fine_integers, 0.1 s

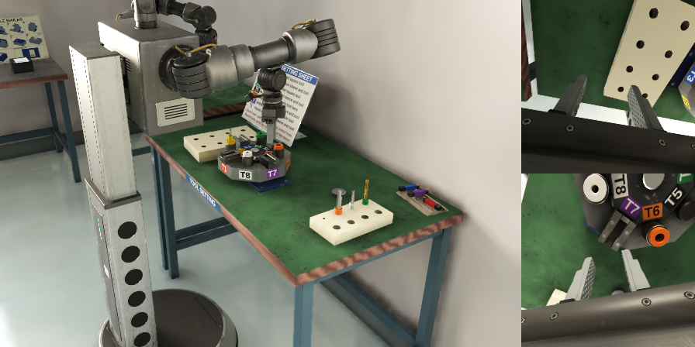R 420 -107 191, 0 0 -100, 71 70 0, 39. L 440 399 232, 0 0 -100, -3 -100 0, 58. Base. Camera -513 -1501 889, 48 75 -45, 84 -54 0
42004,-10719,19114,12104,28962,-12,3859,44015,39947,23202,31375,-418,-18,5807,0,0,0

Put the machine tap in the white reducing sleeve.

44083,-17868,18333,11343,29263,8,3859,44032,39906,23221,31382,-417,0,5807,-2,0,4
